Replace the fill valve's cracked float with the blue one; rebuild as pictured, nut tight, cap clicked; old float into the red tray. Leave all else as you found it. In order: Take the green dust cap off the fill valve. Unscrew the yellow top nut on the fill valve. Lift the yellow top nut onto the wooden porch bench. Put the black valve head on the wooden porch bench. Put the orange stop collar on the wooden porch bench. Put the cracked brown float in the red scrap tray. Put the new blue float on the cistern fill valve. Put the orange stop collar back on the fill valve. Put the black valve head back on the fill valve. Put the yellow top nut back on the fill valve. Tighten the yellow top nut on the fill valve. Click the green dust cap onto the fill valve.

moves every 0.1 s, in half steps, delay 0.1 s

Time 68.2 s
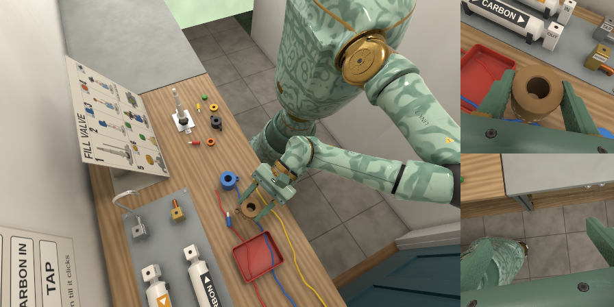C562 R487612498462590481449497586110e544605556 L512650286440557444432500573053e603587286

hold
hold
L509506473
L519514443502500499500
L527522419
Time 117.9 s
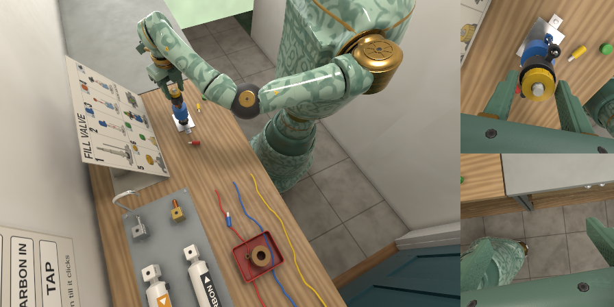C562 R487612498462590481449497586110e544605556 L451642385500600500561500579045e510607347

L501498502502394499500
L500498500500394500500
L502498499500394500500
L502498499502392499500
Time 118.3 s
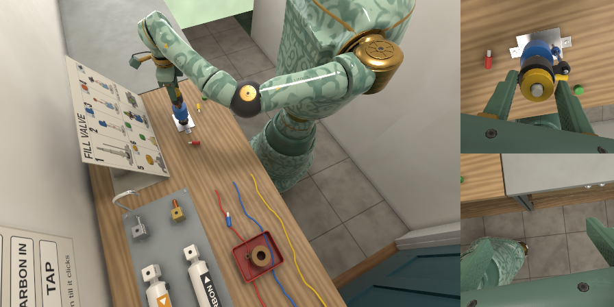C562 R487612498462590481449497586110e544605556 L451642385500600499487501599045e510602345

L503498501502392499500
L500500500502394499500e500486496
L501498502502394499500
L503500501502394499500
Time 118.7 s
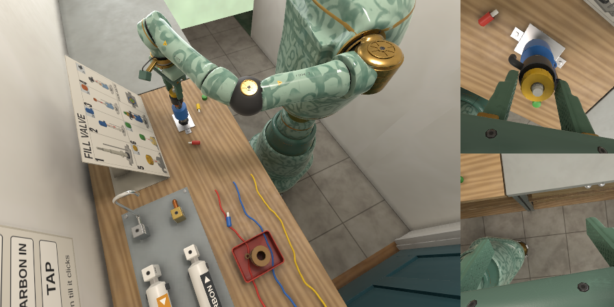C562 R487612498462590481449497586110e544605556 L451642385500600500421500561045e510598343

L502498499500394500500
L502500499500394500500
L500498500502394499500
L501498502502394499500
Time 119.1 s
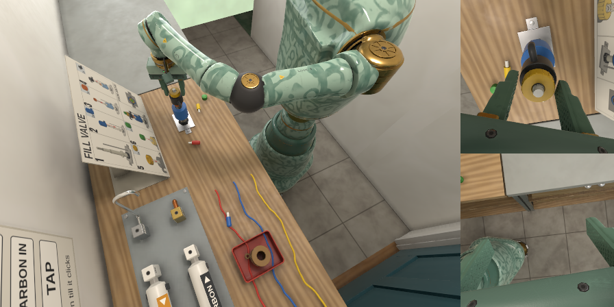C562 R487612498462590481449497586110e544605556 L451642385500600500401500487045e510593342

L500498500502394499500
L503500501502394499500
L502500499502394499500
L500498500502394499500
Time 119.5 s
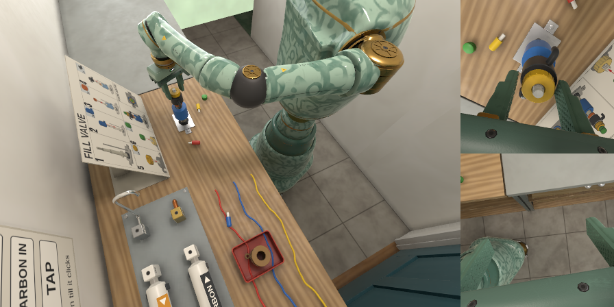C562 R487612498462590481449497586110e544605556 L451642385500600500439500421045e510589341

L501498502501394497500
L503498501499394498500
L502500499500392500500
L502500499502392499500
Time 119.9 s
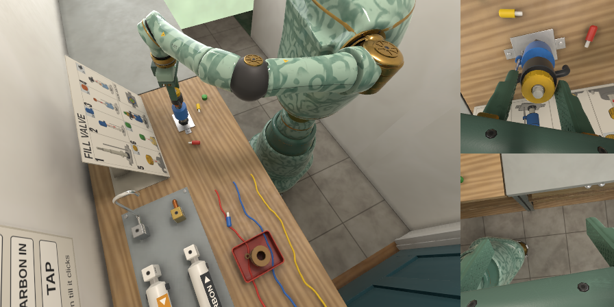C562 R487612498462590481449497586110e544605556 L451641385500600500512500401045e510583342

L502498499502394499500
L501498502500394500500
L501498502500394500500
L500500500500394500500
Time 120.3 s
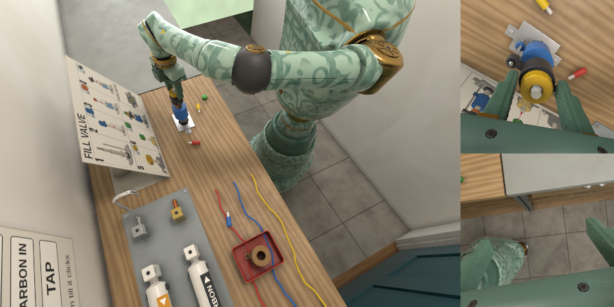C562 R487612498462590481449497586110e544605556 L451641385500600500579500439045e511578343

L502500499500400500500
L502498499502438499500
L502498499502478499500
L500498500500496500500
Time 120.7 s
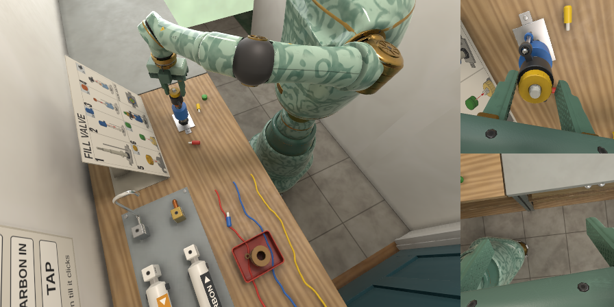C562 R487612498462590481449497586110e544605556 L451641385500600500600500491045e511574345

hold
hold
L502500499500502500460
L502500499500502500460
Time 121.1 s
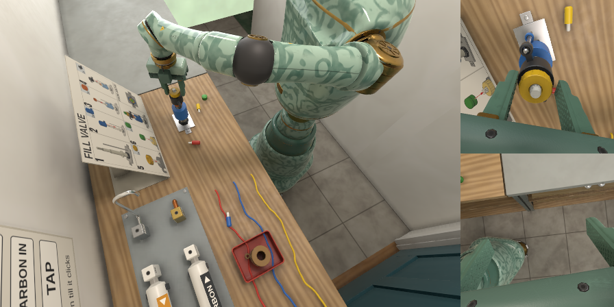C562 R487612498462590481449497586110e544605556 L451641385500600500600500492042e511574345

L504500500500500500465
hold
L504500500500508500500
L503500501500544500500
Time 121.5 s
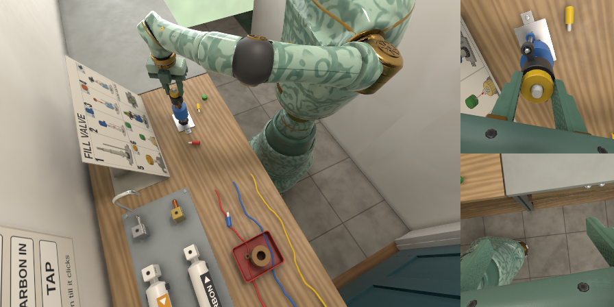C562 R487612498462590481449497586110e544605556 L451641385500600500600500491035e511574345

L503500501500584500500
L503500501500604500500
L503500501500608500500e500518493
L503500501501610502500
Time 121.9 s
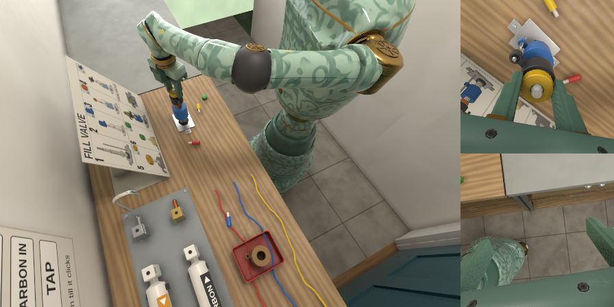C562 R487612498462590481449497586110e544605556 L451641385500600500577500437035e511578343

L503500501501608502500
L503498501501608502500
L501498502501608502500
L501498502501608502500
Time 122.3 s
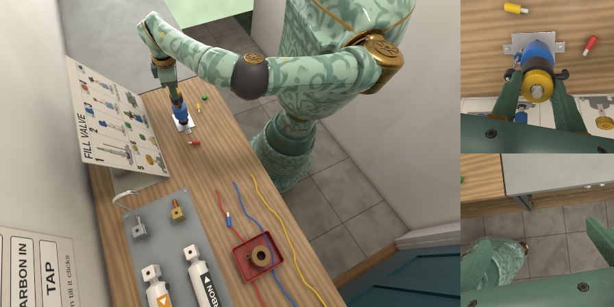C562 R487612498462590481449497586110e544605556 L451642385501600500509500400035e510583342

L501498502501608502500
L501498502501608502500
L501498502501608502500
L501498502501608502500
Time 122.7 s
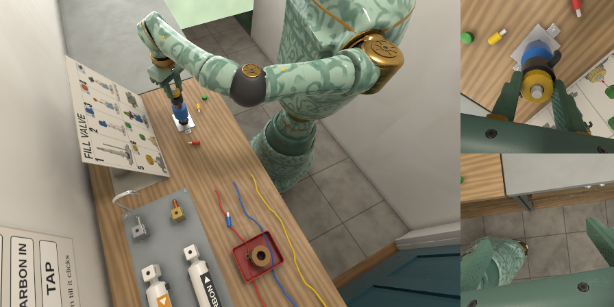C562 R487612498462590481449497586110e544605556 L451642384501600500436500423035e510588342

L501498502501608502500
L502498503501608502500
L502498503501608502500
L502498503501608502500
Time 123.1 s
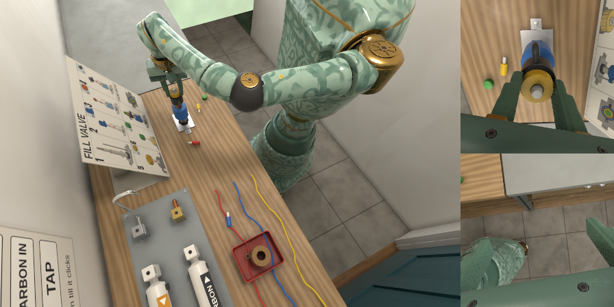C562 R487612498462590481449497586110e544605556 L451642384501600499400501492035e510593342

L502498503501608502500
L502498503501608502500
L502498503501608502500
L504498502501608502500
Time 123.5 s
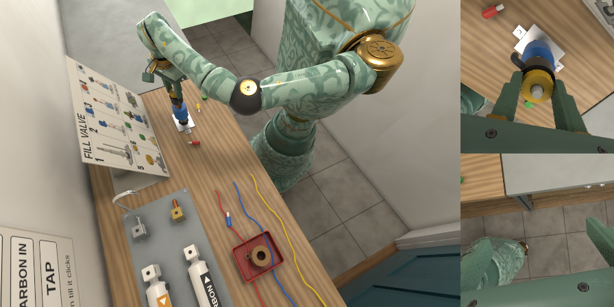C562 R487612498462590481449497586110e544605556 L451642385501600499424501565035e510598344

L503496501501608502500
L503496501501608502500
L503496501501608502500
L503496501501608502500
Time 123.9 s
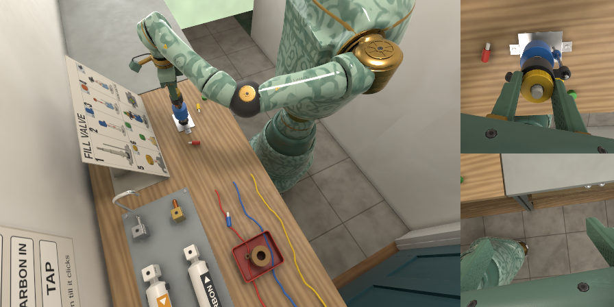C562 R487612498462590481449497586110e544605556 L451642385501600499492501600035e510603345

L503496501501608502500
L502496499501608502500
L502496499500608500500
L502496499500606500500
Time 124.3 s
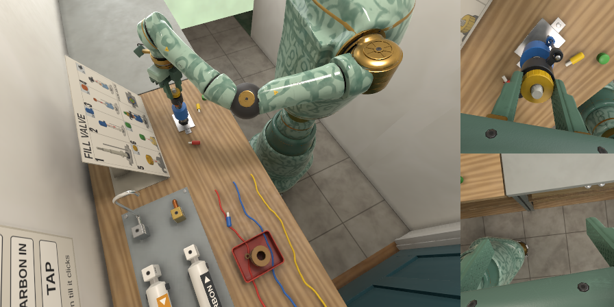C562 R487612498462590481449497586110e544605556 L451642385500600500566500575035e510607347

L502496499501600502500
L502496496498564501500
L501496497498524501500
hold
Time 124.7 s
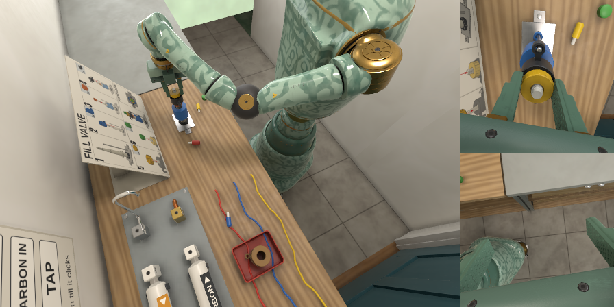C562 R487612498462590481449497586110e544605556 L451642385500600500596500527035e510610350

hold
L501496497498498501510
hold
L503498501500492500500
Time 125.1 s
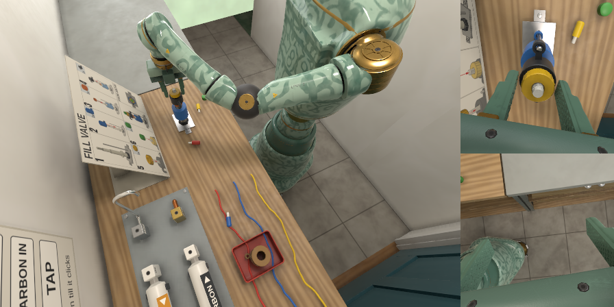C562 R487612498462590481449497586110e544605556 L451642385500600500596500527045e510610350

L501498502500454500500
L501498502500414500500
L502500499502392499500
L502500499503388501500
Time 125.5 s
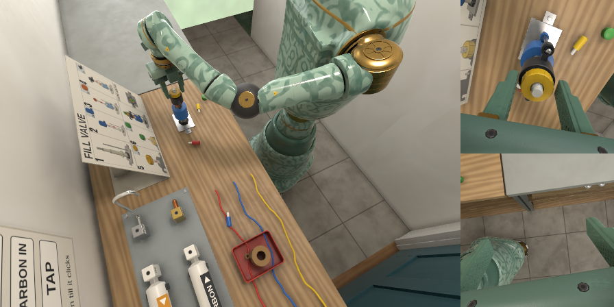C562 R487612498462590481449497586110e544605556 L451642385500600499577500564045e510608349

L502498499502388499500
L501498502502390499500e499482491
L501498502502388499500
L503500501500388500500
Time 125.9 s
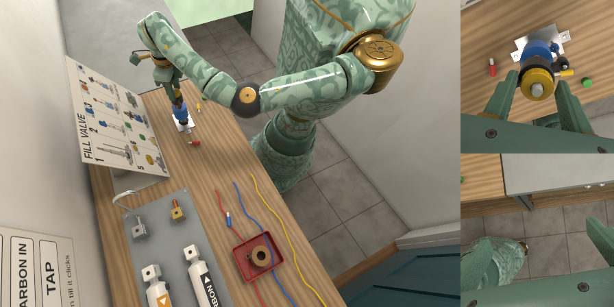C562 R487612498462590481449497586110e544605556 L451642385500600500505500600045e510604346

L502498499500388500500
L502498499502390499500
L500498500502390499500
L500500500502388499500
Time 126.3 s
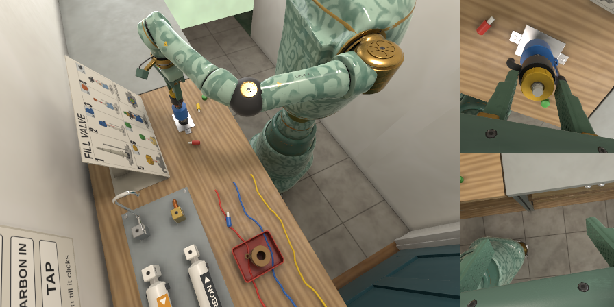C562 R487612498462590481449497586110e544605556 L451642385500600500431500572045e510599343

L501498502502388499500
L503498501500390500500
L503498501500390500500
L502498499502388499500
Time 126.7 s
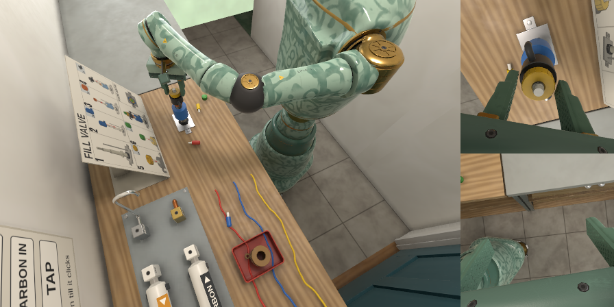C562 R487612498462590481449497586110e544605556 L451642385500600500400500499045e510594342

L502500499502388499500
L500500500502388499500
L501498502502390499500
L502498499502390499500
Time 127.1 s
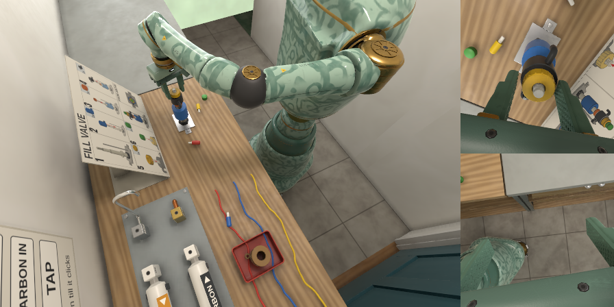C562 R487612498462590481449497586110e544605556 L451642385500600500433500426045e510589342

L502498499502388499500
L500498500501388497500
L501500502501390497500
L501500502500390500500
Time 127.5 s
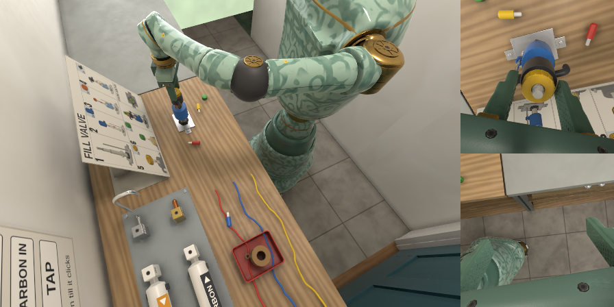C562 R487612498462590481449497586110e544605556 L451642385500600500509500400045e510584342

L502500499500388500500
L502498499502388499500
L502498499502388499500
L501498502500388500500
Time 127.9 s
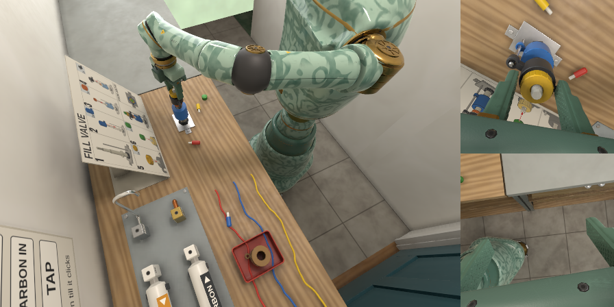C562 R487612498462590481449497586110e544605556 L451642385500600500579500438045e510579343

L501498502500390500500
L503498501500398500500
L502500499500434500500
L502500499500474500500
